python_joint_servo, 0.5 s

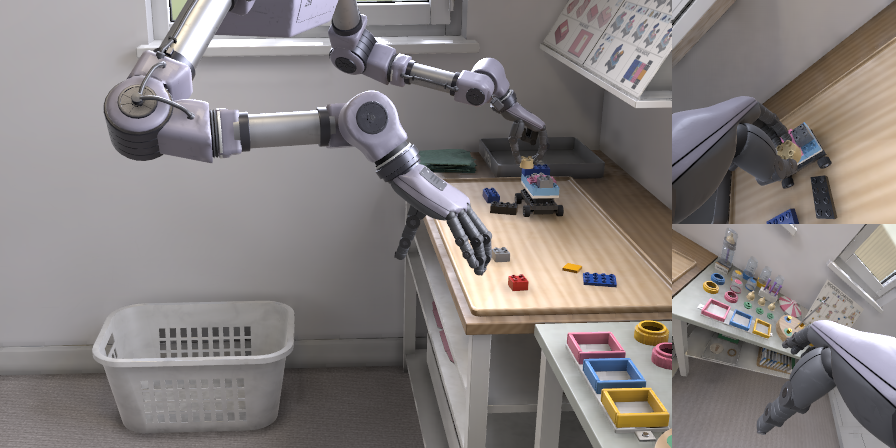R joints -24 51 126 27 -58 32, 397 -406 254, 0 0 -100, 100 0 0, 96, tips 15 -12 123, 26 105 124, 5 106 125, -16 106 122, -40 102 103. L joints -14 42 94 23 -46 32, 417 538 147, 0 0 -100, -94 -34 0, 23, tips 14 -27 124, 22 -66 125, 5 -65 125, -12 -42 56, -28 -39 51. Torso joints 736. Base. Camera 623 -1585 732, -29 90 -34, 95 31 -1
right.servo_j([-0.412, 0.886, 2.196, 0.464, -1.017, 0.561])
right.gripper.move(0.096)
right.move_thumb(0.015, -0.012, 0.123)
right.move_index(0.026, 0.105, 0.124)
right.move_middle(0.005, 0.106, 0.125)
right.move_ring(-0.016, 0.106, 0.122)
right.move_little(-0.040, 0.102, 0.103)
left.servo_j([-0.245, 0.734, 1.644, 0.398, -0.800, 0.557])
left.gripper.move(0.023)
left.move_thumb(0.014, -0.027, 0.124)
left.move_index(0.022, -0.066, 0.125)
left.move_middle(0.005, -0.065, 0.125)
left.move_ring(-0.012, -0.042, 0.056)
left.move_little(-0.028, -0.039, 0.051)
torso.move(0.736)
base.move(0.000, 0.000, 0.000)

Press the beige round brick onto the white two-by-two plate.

right.servo_j([-0.411, 0.884, 2.196, 0.463, -1.019, 0.560])
left.servo_j([-0.081, 0.740, 1.406, 0.561, -0.739, 0.321])
left.gripper.move(0.008)
left.move_thumb(0.020, -0.065, 0.106)
left.move_index(0.020, -0.044, 0.117)
left.move_middle(0.005, -0.047, 0.116)
left.move_ring(-0.012, -0.043, 0.056)
left.move_little(-0.027, -0.040, 0.051)
